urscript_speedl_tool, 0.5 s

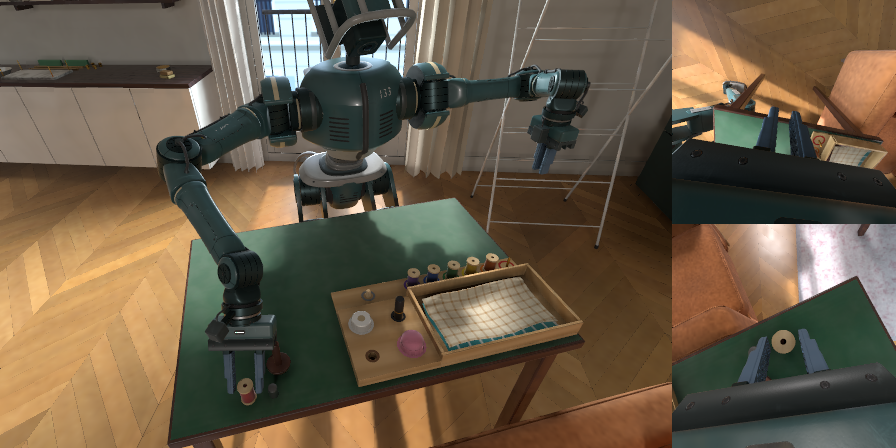R -178 627 357, -1 85 -52, -100 -1 -1, 38. L 516 482 857, 1 100 -1, 23 -1 -97, 16. Base. Camera 666, -2 61 80, 100 3 0

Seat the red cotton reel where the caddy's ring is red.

speedl(in_tool([0.000, 0.000, 0.000, 0.00, 0.00, 0.00]), a=5) # right
rq_move(173) # right
speedl(in_tool([0.000, 0.000, 0.000, 0.00, 0.00, 0.00]), a=5) # left
rq_move(218) # left
set_base([0.000, 0.000, 0.000])
